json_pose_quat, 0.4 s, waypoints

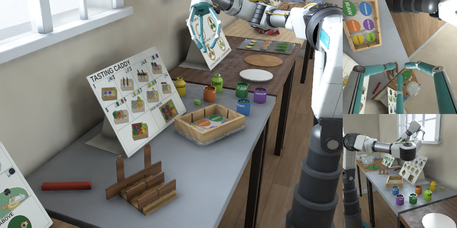R 405 -174 334, -18 67 -72, -16 70 70, 26, tips 0 -19 200, 17 9 200, -17 9 200. Base. Camera 321 1087 693, 14 -89 -44, -99 -16 0
{"arm": {"position": [0.405, -0.174, 0.334], "rotation": [0.052, 0.110, -0.920, -0.372], "gripper": 0.026, "thumb": [0.000, -0.019, 0.200], "index": [0.017, 0.009, 0.200], "middle": [-0.017, 0.009, 0.200]}, "base": [0.000, 0.000, 0.000]}

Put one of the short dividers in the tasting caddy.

{"arm": {"position": [0.362, -0.005, 0.351], "rotation": [0.052, 0.292, -0.937, -0.185], "index": [0.017, 0.009, 0.199], "middle": [-0.017, 0.009, 0.199]}}
